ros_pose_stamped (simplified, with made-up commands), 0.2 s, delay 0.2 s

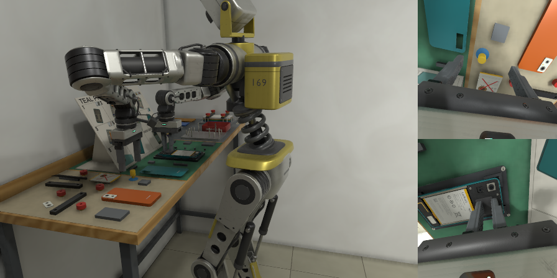R 363 -17 28, 1 1 -100, 98 21 1, 16. L 312 256 64, 0 0 -100, -22 98 0, 87. Base. Camera -411 991 410, 48 -84 -27, -87 -49 -3
right_pose: {position: {x: 0.3627, y: -0.0174, z: 0.0282}, orientation: {x: -0.629, y: -0.777, z: -0.005, w: 0.000}}
right_gripper: {position: 0.0162}
left_pose: {position: {x: 0.3117, y: 0.2560, z: 0.0642}, orientation: {x: 0.111, y: -0.994, z: -0.002, w: 0.001}}
left_gripper: {position: 0.0872}
base: {forward: 0.0000, left: 0.0000, turn_left: 0.000}

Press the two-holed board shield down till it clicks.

right_pose: {position: {x: 0.3629, y: -0.0175, z: 0.0222}, orientation: {x: -0.630, y: -0.777, z: -0.003, w: 0.001}}
left_pose: {position: {x: 0.3076, y: 0.2472, z: 0.0631}, orientation: {x: 0.111, y: -0.994, z: -0.002, w: 0.002}}
base: {forward: -0.0001, left: 0.0002, turn_left: 0.000}
